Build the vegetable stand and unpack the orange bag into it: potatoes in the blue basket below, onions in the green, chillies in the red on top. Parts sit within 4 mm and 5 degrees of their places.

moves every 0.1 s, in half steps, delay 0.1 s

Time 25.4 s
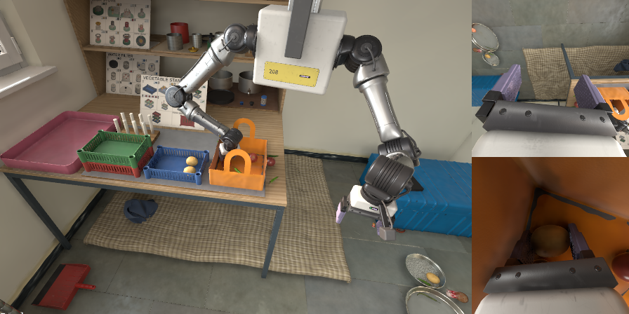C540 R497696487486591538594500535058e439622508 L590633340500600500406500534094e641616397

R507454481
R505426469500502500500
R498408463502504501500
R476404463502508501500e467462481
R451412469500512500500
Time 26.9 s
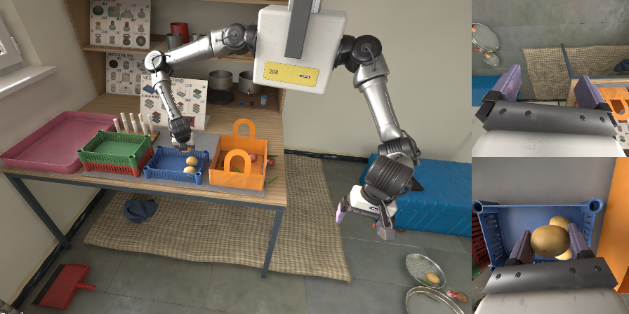C540 R443674471500591541600500500058e419588517 L590633340500600500406500534094e641616397

R399546501500516500500
R411558507499514502500
R442566518499510502500
R474568525
R495558522
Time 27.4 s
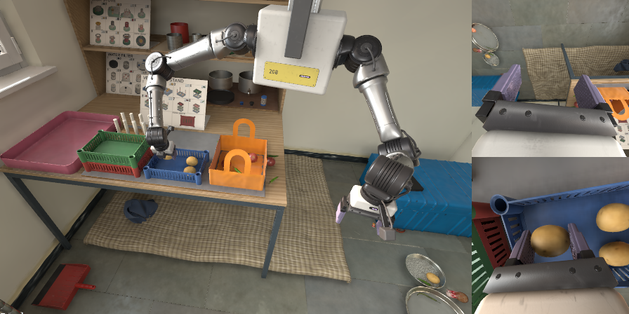C540 R424691475505591541599500489058e421593516 L590633340500600500406500534094e641616397

R503542517
R501520507
hold
R500500500
hold
R502500501500500500514
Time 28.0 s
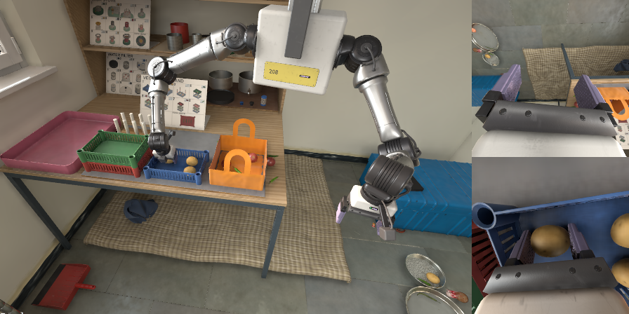C540 R424695476504591541599500490058e422596516 L590633340500600500406500534094e641616397

R500500500500500500512
hold
hold
hold
hold
hold
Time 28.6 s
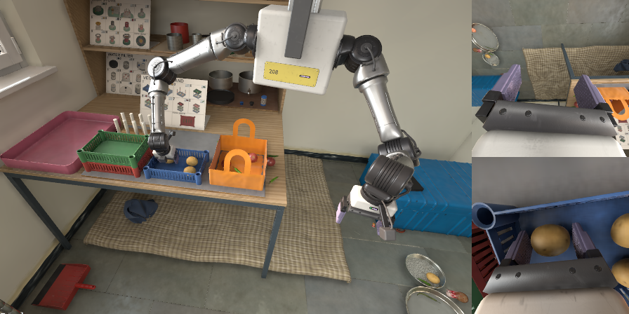C540 R424695476504591541599500490070e422596516 L590633340500600500406500534094e641616397

hold
R500478491500500500492
R501454480e487472498
R505432469496500500500
R518424464493498501500
R553434466488496501500
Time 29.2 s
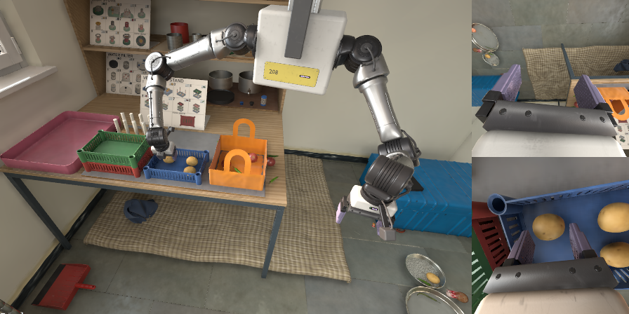C540 R425683471503592538599500490062e419589516 L590633340500600500406500534094e641616397

R588450473484494501500
R608466476478494500500
R613472481475492501500
R615476482473492500500
R615478480469492500500
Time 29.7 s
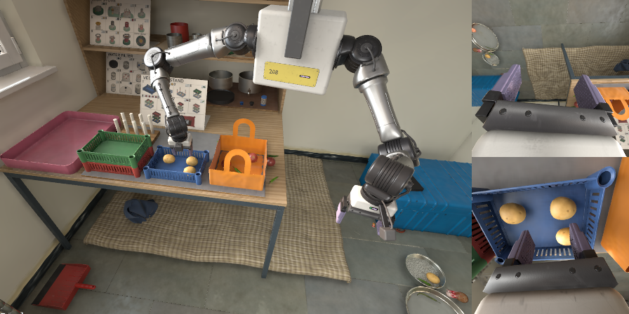C540 R452673464500598520600501496062e419587519 L590633340500600500406500534094e641616397

R615482477467490499500
R616486478467490499500
R616492478468490497500
R617498476468490497500e530566477
R615502475470490498500
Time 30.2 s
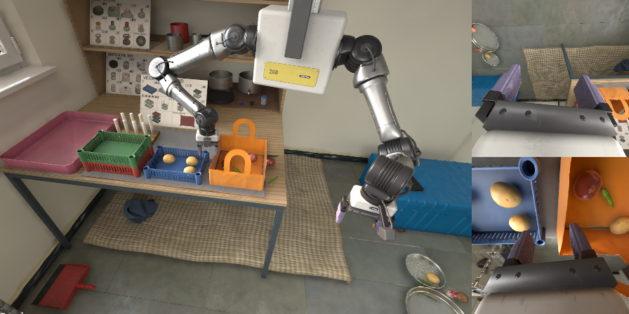C540 R482670459500600490600500505062e424600516 L590633340500600500406500534094e641616397

R616506474470490498500
R615510475472490497500
R615512477473492495500
R607512478477494497500
R599512481481494497500e567570473
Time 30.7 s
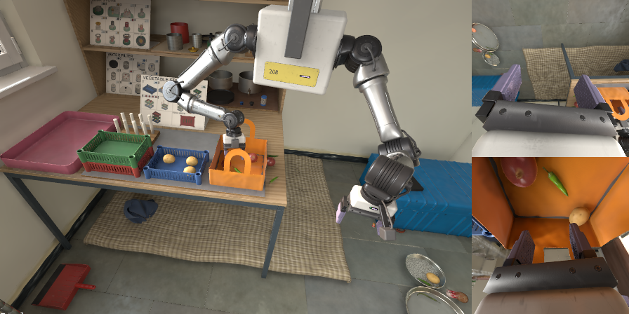C540 R512672452504594466599500513062e440623510 L590633340500600500406500534094e641616397

R580508484487496498500
R557504489492498498500
R531504496
R510502498498498499500
hold
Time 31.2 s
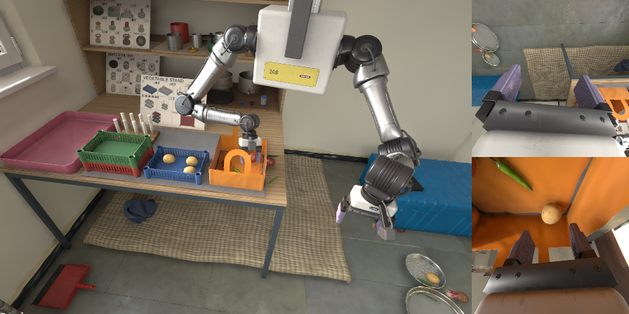C540 R525674450506592460599500515062e450631506 L590633340500600500406500534094e641616397

R498498499
R501502498
R502518487
R500536478
R502558470
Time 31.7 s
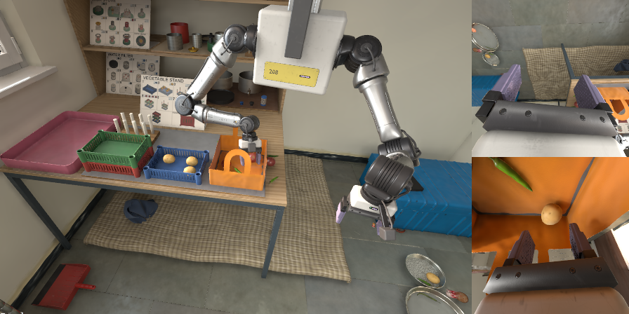C540 R525677447506591460599500515062e450632505 L590633340500600500406500534094e641616397

R504572466
R505574467e521514481
R505562471e519512480
R504548479e514510485
R502534487
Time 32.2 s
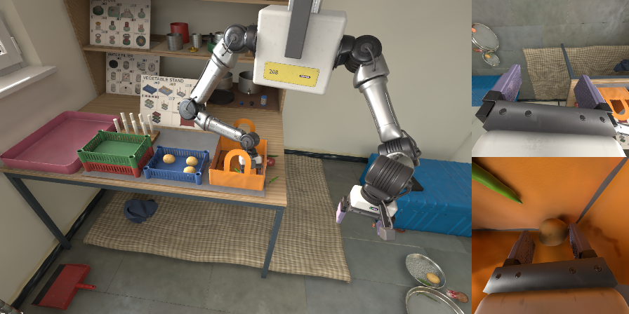C540 R526694439506591460599500515062e455635501 L590633340500600500406500534094e641616397

R501518494
hold
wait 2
R499500502500500500475
hold
R500500500
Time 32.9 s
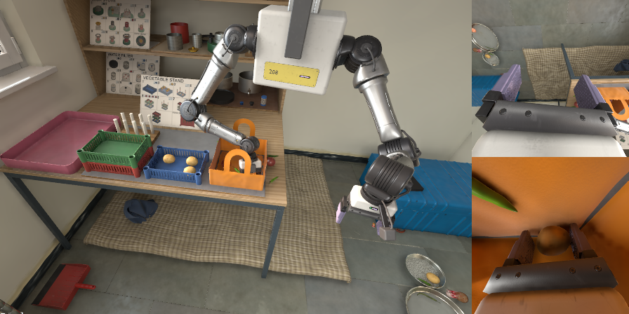C540 R526696439506591460599500515062e456636500 L590633340500600500406500534094e641616397

hold
hold
hold
hold
hold
R498478508
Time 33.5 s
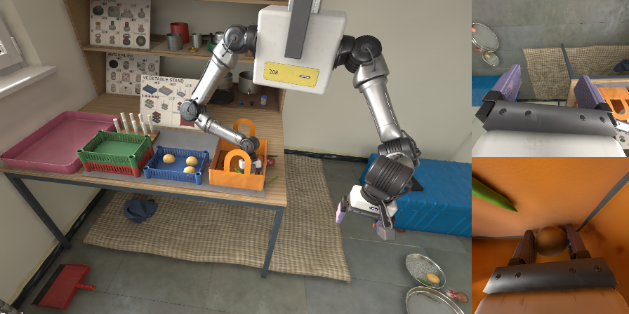C540 R526696439506591460599500515051e456636500 L590633340500600500406500534094e641616397

R495454520
R484432532
R469422540502502501500
R444424541504504502500e441452528
R422436539506504501500e427436530
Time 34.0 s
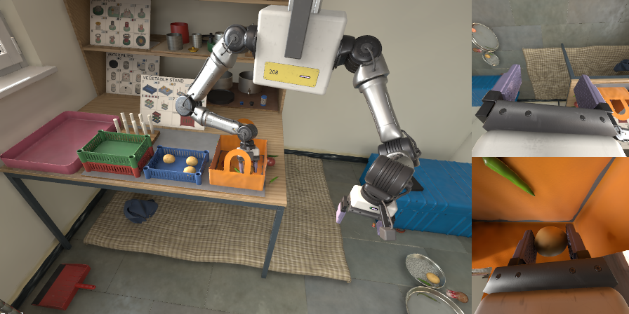C540 R520680447506592461599500514051e447629506 L590633340500600500406500534094e641616397

R403450536513506502500e422424530
R397458535521508502500
R393466531534510504500
R391472526543512504500
R388478522543514504500
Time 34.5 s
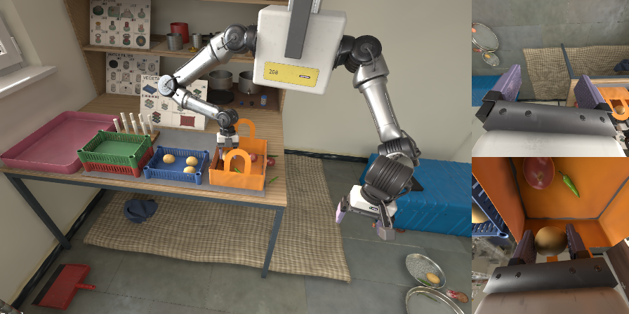C540 R493669455501599483600500507051e428608512 L590633340500600500406500534094e641616397

R386486521537516503500
R385496518522518500500
R385504514509518500500
R385510511502520501500
R387516510500520500500
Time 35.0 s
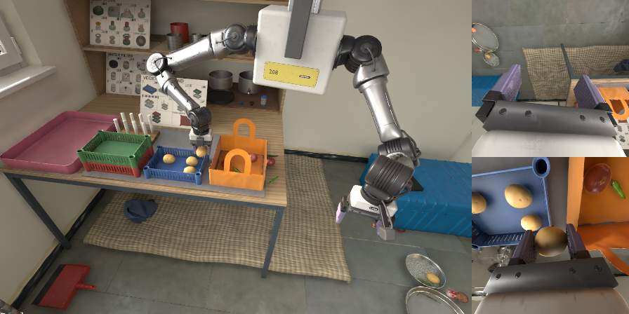C540 R463668460500600501600500491051e420589520 L590633340500600500406500534094e641616397

R388520509497520501500
R388526509495520502500
R388530504485522504500
R390534501474520507500
R397546500473518509500
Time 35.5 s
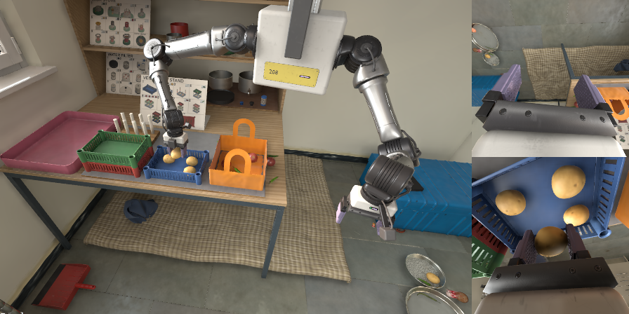C540 R434675461497600490596500472051e418578527 L590633340500600500406500534094e641616397

R410558497478516509500
R439568492487512504500
R468572488e510550476
R490562488e509546473
R496542489
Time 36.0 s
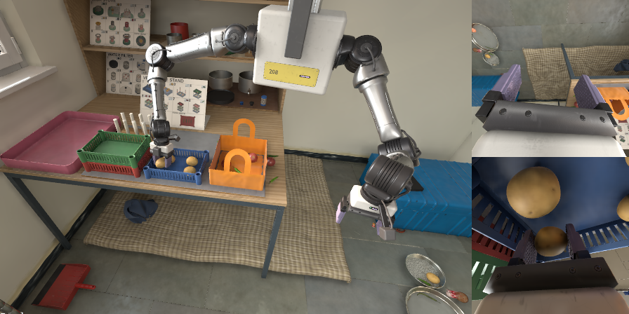C540 R420692459493598480593500464051e420586524 L590633340500600500406500534094e641616397

R500522496
hold
hold
hold
R500500500500502500514
R500500500500502500512
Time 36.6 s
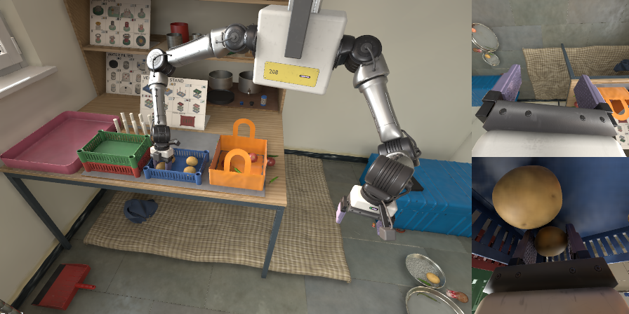C540 R419695459492598481593500464051e420589523 L590633340500600500406500534094e641616397

R500500500500500500500
hold
hold
hold
hold
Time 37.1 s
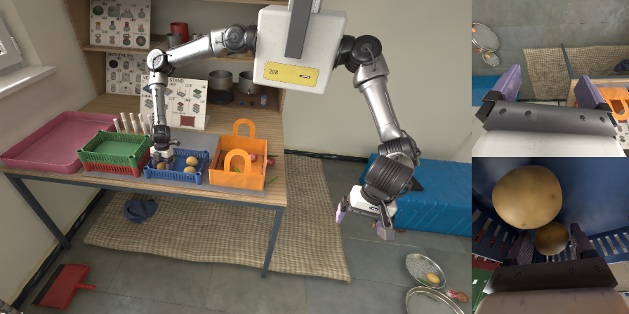C540 R419695459492598481593500464064e420589523 L590633340500600500406500534094e641616397

hold
hold
hold
R503480504
R503458508
R501432512505500498500
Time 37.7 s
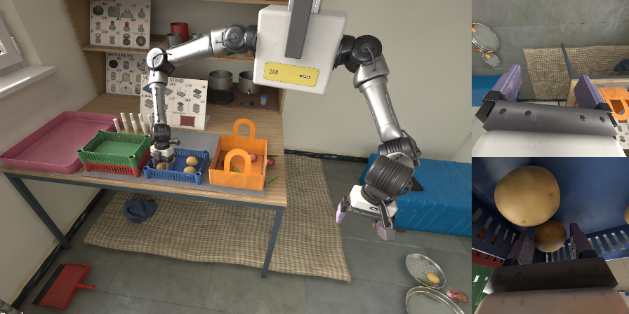C540 R420690459492598480593500464063e419585524 L590633340500600500406500534094e641616397

R503416513511500496500
R503408508519500494500
R504412506525500490500
R504426504523500489500
R503444504517500493500
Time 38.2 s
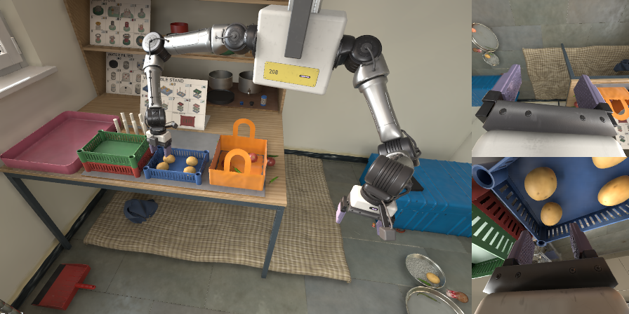C540 R421667462499600498593500463063e417572528 L590633340500600500406500534094e641616397

R502470501509500496500
hold
hold
hold
B500500499
B500500491
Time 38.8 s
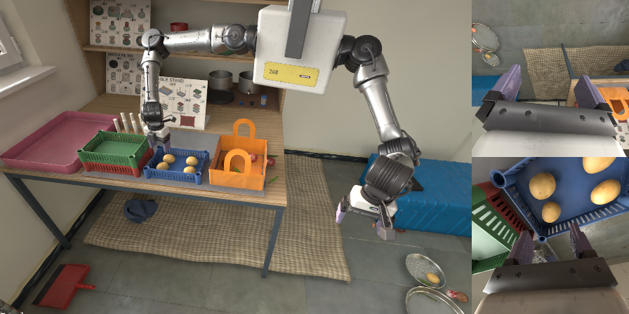C540 R421665462500600500593500463063e417570528 L590633340500600500406500534094e641616397

B500500477
B500500460
B500500446
B500500435
B500500430
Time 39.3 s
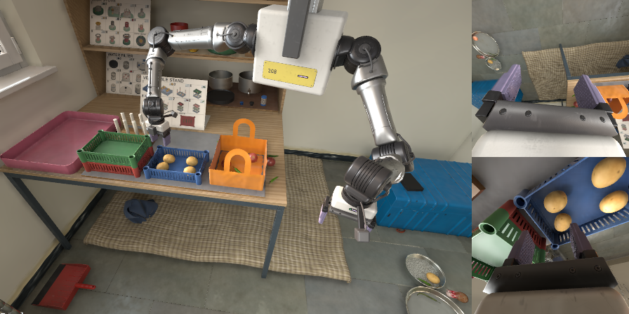C540 R418665481500600500588500452063e423570550 L570633339500600500411500546094e625616387

B500500428
B500500432
B500500439
B500500451
B500500466
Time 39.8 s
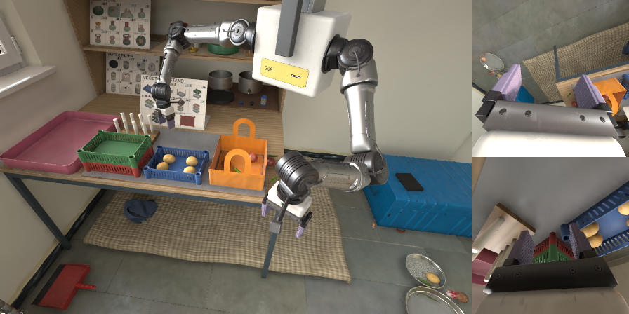C540 R418665517500600500574500432063e440570581 L532633342500600500425500566094e598616376

B500500483
hold
hold
hold
hold
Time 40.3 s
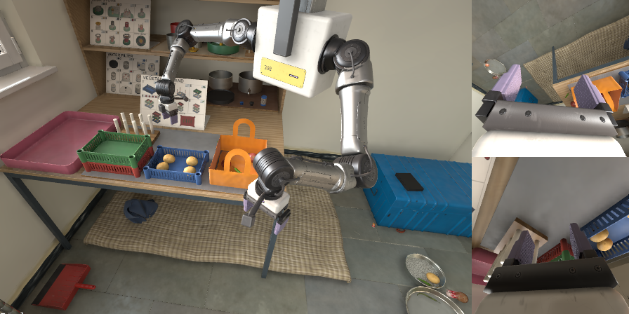C540 R420665523500600500571500429063e442570585 L525633344500600500428500569094e595616375

R484492496500478500475
R468484493500454500500
R458482490500438500500
R460484491500432500500
R464488491500428500500
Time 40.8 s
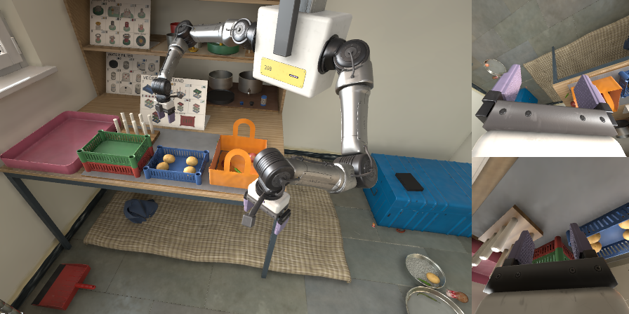C540 R413662522500600500590500457058e441571584 L525633344500600500428500569094e595616375

R466492492500428500500
R468494493500428500500
R468494493499428502500
R468494493499428502500
R468496493500430500500
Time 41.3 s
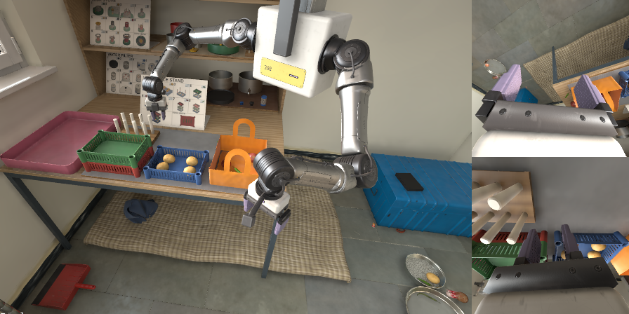C540 R404660520500600500598500520038e440574581 L525633344500600500428500569094e595616375

R470496494500430500500
R470496494500428500500
R468496493500428500500
R466498492500428500500
R462498492499428502500
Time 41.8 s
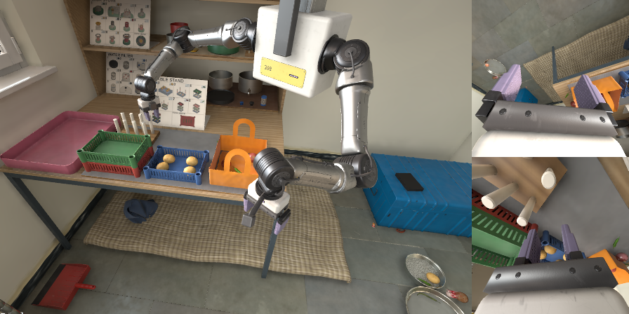C540 R396659518501600500566500575038e438577577 L525633344500600500428500569094e595616375

R460498491499430502500
R458498490502436501500
R460500491502444501500
R474500494500464500500
hold
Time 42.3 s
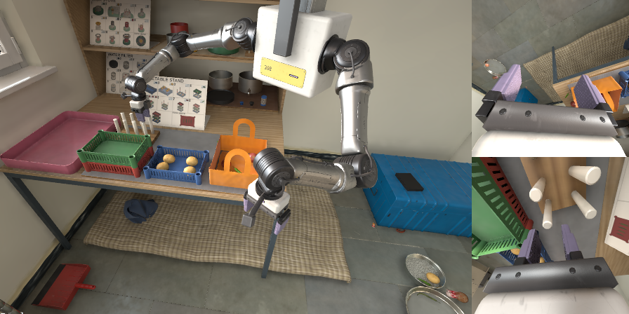C540 R386659516500600500515500599038e436581571 L525633344500600500428500569094e595616375

R499500502
hold
R500504500
R500522500
R501542498e496514485
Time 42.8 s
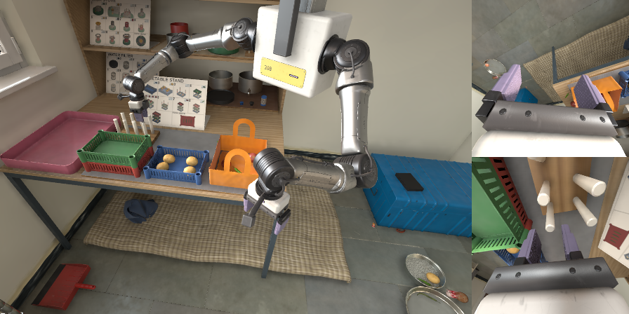C540 R385659516500600500513500599038e436582571 L525633344500600500428500569094e595616375

R501554498
R499552497
R500546500
R502532501
R500516500
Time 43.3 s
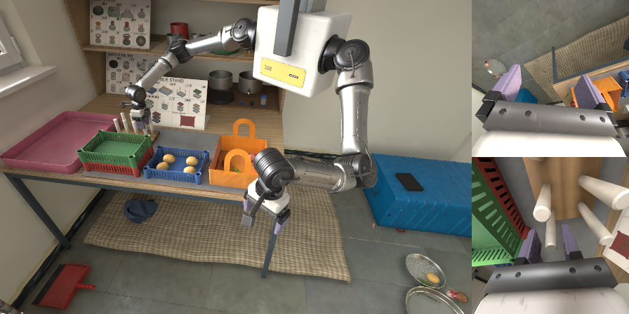C540 R386673516500600500513500599038e436588567 L525633344500600500428500569094e595616375

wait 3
R499500502500500500471
hold
R500500500
hold
hold
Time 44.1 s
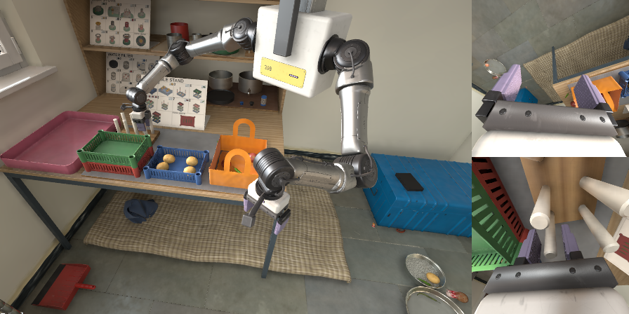C540 R385673516500600500513500599030e436588566 L525633344500600500428500569094e595616375

hold
hold
hold
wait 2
R500478500
R503452499
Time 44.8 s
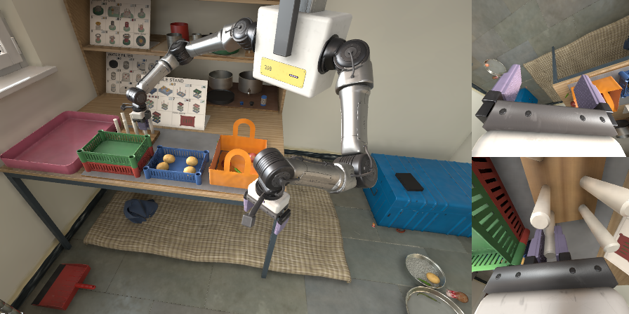C540 R385673516500600500513500599017e436587567 L525633344500600500428500569094e595616375

R508428497
R521420493
R551430479
R580446466
R599462460500500500500
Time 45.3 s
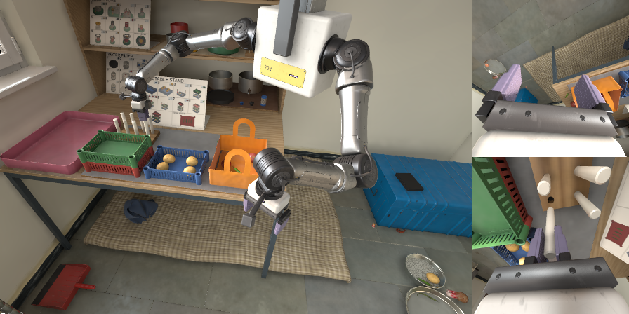C540 R393655512500600500513500599017e437577575 L525633344500600500428500569094e595616375

R603470460
R604476458
R604478458
R605482456
R605484456
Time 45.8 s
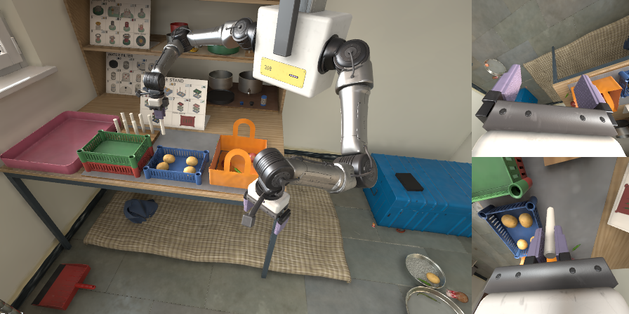C540 R419648502499600500513500599017e438576577 L525633344500600500428500569094e595616375

R605488456
R605492456
R605496456
R607498457e489544454
R605500456
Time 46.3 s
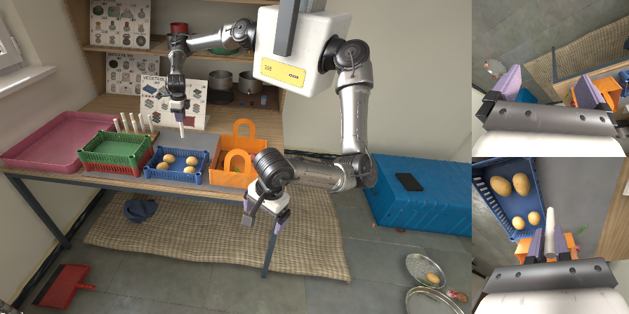C540 R447645491499600500513500599017e436585569 L525633344500600500428500569094e595616375

R602504457
R590518463
R576532469
R545542482
R517542493
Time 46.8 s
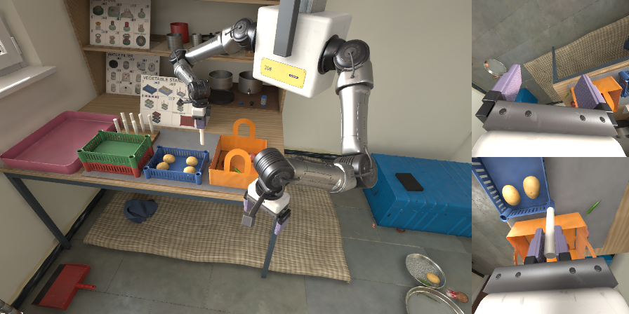C540 R470650481500600500513500599017e437600555 L525633344500600500428500569094e595616375

R502526501
R500510500
hold
hold
R501514503
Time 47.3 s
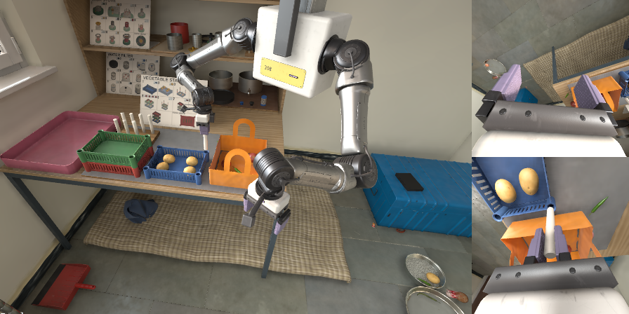C540 R471655480500600500513500599017e438602555 L525633344500600500428500569094e595616375

R500528504
R501538503
R499538502
R500536500
R500532500
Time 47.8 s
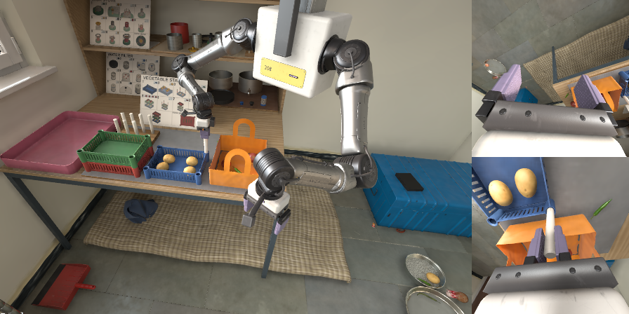C540 R471662481500600500513500599017e440605555 L525633344500600500428500569094e595616375

R500520500
hold
hold
R500500500500500500517
hold
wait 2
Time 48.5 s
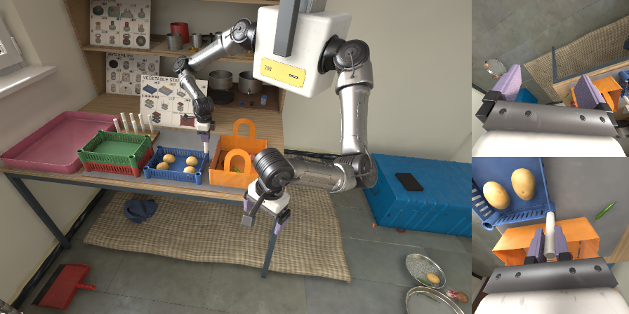C540 R471666481500600500513500599019e440606555 L525633344500600500428500569094e595616375

hold
hold
hold
hold
hold
R500478500500500500504
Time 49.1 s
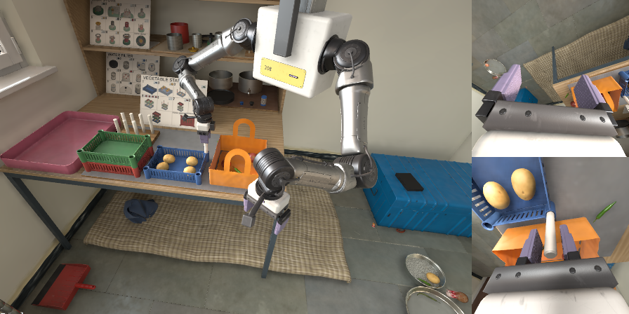C540 R471666481500600500513500599034e440606555 L525633344500600500428500569094e595616375

R497454501
R492430503
R483424512
R457438528
R427464546
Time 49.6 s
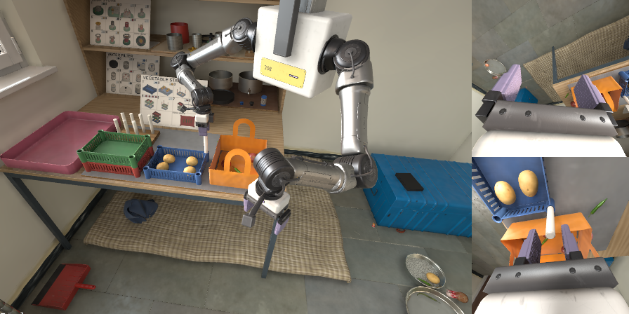C540 R468651483500600500513500599038e437597559 L525633344500600500428500569094e595616375

R409486560
R404498561
R404506561
R405508560
R406512562
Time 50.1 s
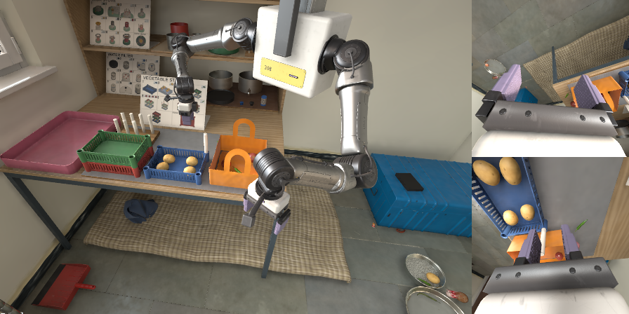C540 R445649498500600500513500599038e438578577 L525633344500600500428500569094e595616375

R406514562
R405516560
R405516560
R407516561
R407518561
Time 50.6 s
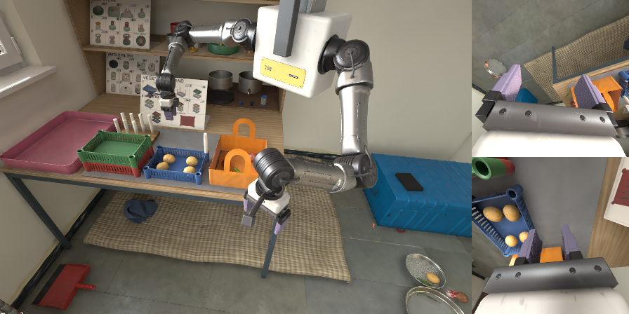C540 R420653514500600500513500599038e441569584 L525633344500600500428500569094e595616375

R407518561
R407518561
R411516556
R421514550
R437512540
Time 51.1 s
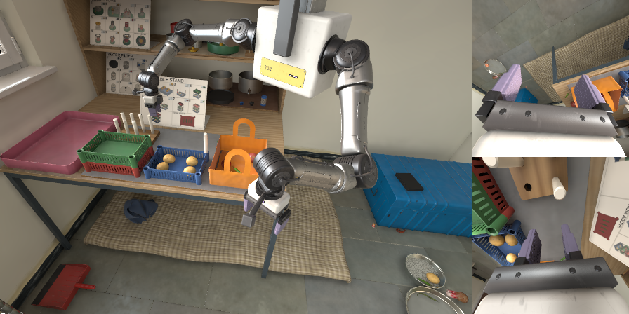C540 R396658529500600500513500599038e441570583 L525633344500600500428500569094e595616375

R453510530
R474506516
hold
hold
hold
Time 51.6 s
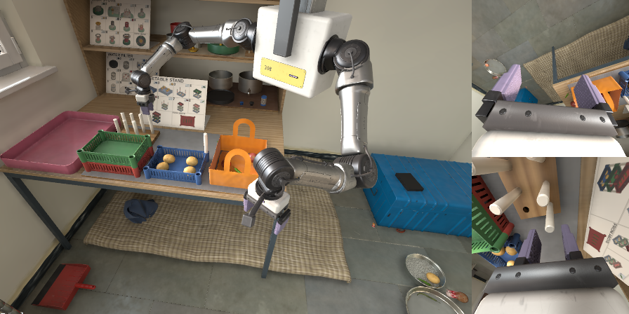C540 R388659534500600500513500599038e440572582 L525633344500600500428500569094e595616375

R501520498
R501542498
R504556497
R503554499
R500544500
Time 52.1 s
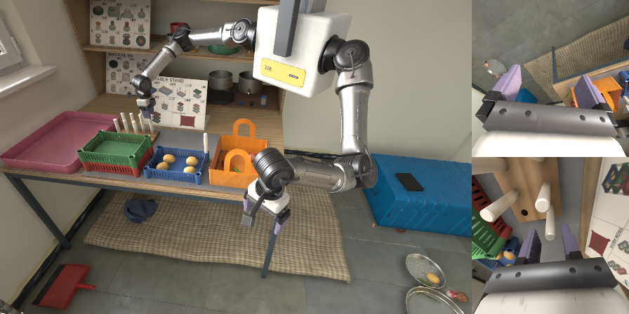C540 R388669534500600500513500599038e440578579 L525633344500600500428500569094e595616375

R499530502
R500516500
hold
hold
hold
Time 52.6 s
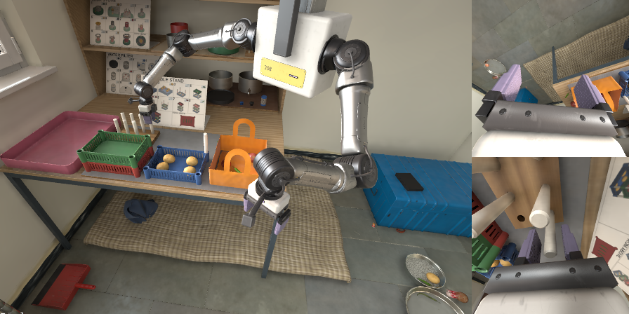C540 R388673534500600500513500599038e439580578 L525633344500600500428500569094e595616375

R500498500498500499471
hold
R499500502500500500500
hold
hold
hold
